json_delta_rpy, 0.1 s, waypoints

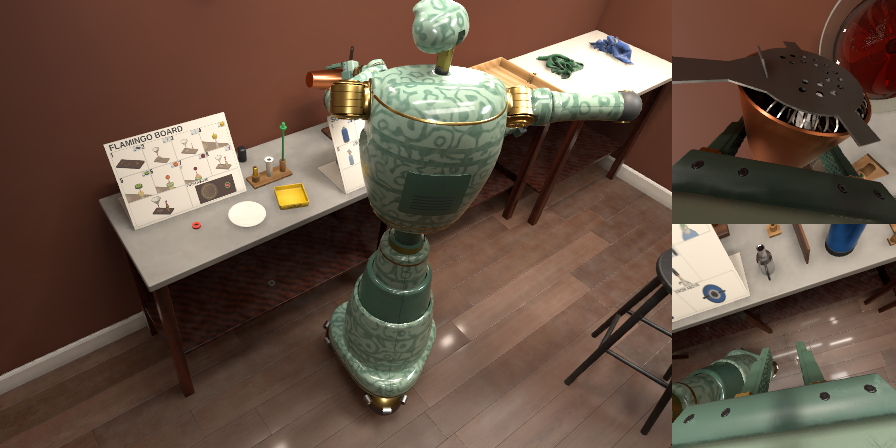R 334 -355 232, 43 25 -87, 50 -87 -1, 34. L 624 266 270, 39 82 -42, -61 -12 -78, 85. Base. Camera -1245 364 1289, 72 -7 -69, -3 -100 6

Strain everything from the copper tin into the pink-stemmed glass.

{"right": {"position": {"x": -0.2, "y": 0.5, "z": 0.6}}, "left": {"position": {"x": 0.1, "y": -0.1, "z": 0.8}, "rotation": {"roll": -0.8, "pitch": -0.1, "yaw": 0.0}, "grip": 0.68}, "base": {"forward": 0.3, "left": -0.6, "turn_left": 0.0}}
